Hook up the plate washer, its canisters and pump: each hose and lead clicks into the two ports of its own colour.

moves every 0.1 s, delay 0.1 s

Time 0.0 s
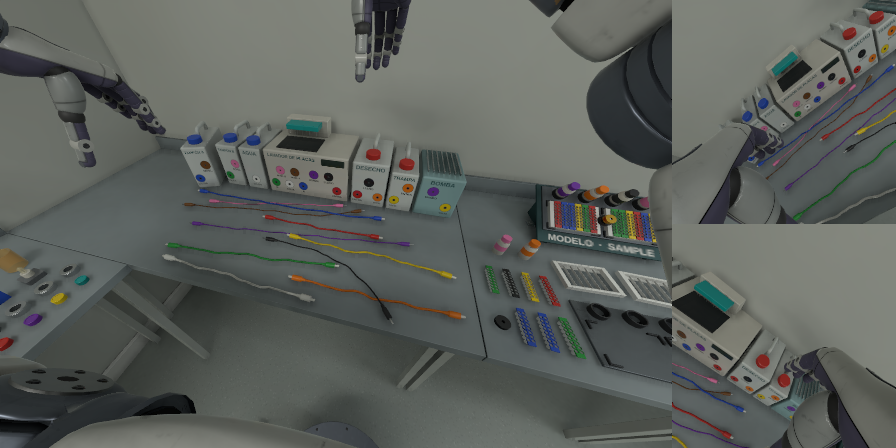C544 R514517367500600500524500597096t515488623i521606624m504606625r487607622l472604602e562506291 L420536335500600500476500403096t515512623i521394624m504394625r487393622l472396602e366541269 E514544

hold
R500497500 L500497500
R500490500e499491500 L500490500e500490500
R500481500e499482500 L500481500e500481500
R500475499e499476500 L500475499e500475499
R500474499e498476499 L500474499e500473498
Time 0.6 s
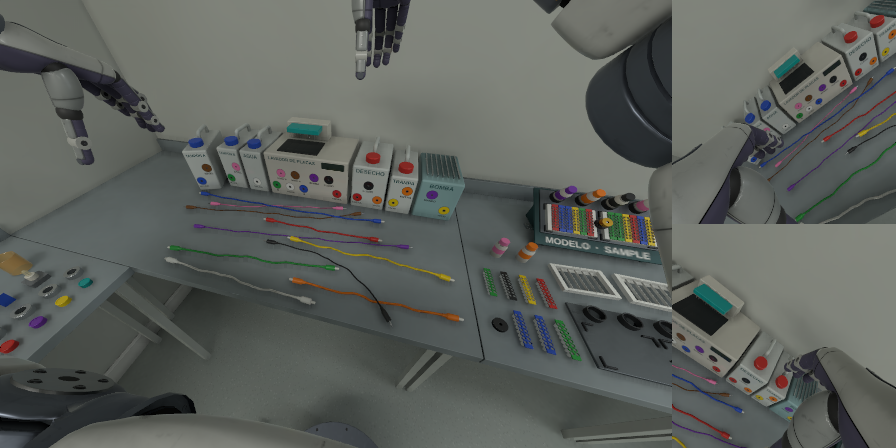C544 R514517367500600500524500597096t515488623i521606624m504606625r487607622l472604602e562507291 L419535335500600500476500403096t515512623i521394624m504394625r487393622l472396602e366541269 E514544

R500476500e499477499 L500476500e500476499
R500483501e503480501 L500483501e500484502
R500492501e504488502 L500492501e499493503
hold
hold
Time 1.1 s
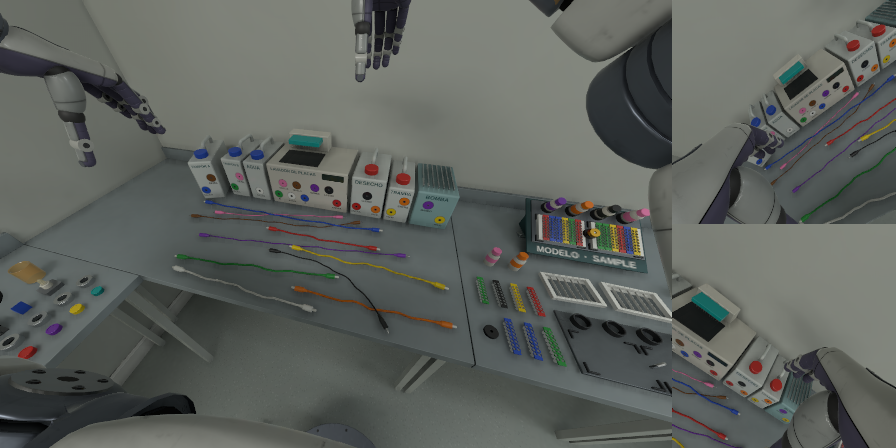C543 R514518367500600500524500597096t515488623i521606624m504606625r487607622l472604602e562506291 L420537335500600500476500403096t515512623i521394624m504394625r487393622l472396602e366541269 E514544

hold
hold
hold
Lm500501500
Li498500500m500515500r500508501l500501501
